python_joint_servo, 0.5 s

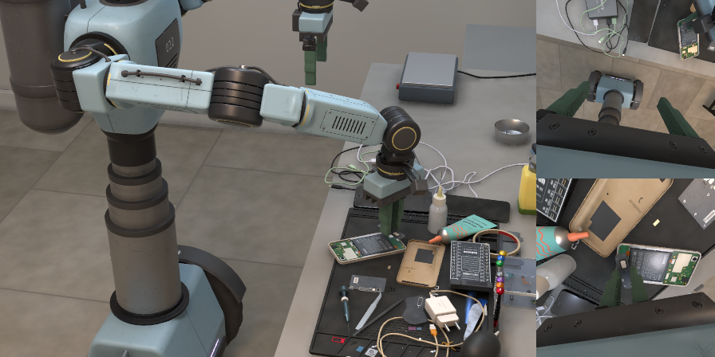R joints 96 15 -125 50 -62 70 66, 599 -190 39, -1 0 -100, -63 -78 0, 16. L joints 110 9 -86 82 -71 99 -104, 421 -18 285, 0 0 -100, 0 -100 0, 110. Torso joints 173. Camera 711 -1613 975, -21 84 -50, 97 23 -2
right.servo_j([1.682, 0.261, -2.190, 0.866, -1.074, 1.219, 1.157])
right.gripper.move(0.016)
left.servo_j([1.928, 0.151, -1.506, 1.434, -1.233, 1.731, -1.820])
left.gripper.move(0.110)
torso.move(0.173)

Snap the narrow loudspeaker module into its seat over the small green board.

right.servo_j([1.639, 0.247, -2.159, 0.785, -1.088, 1.236, 1.433])
right.gripper.move(0.015)
left.servo_j([1.929, 0.152, -1.505, 1.434, -1.232, 1.732, -1.820])
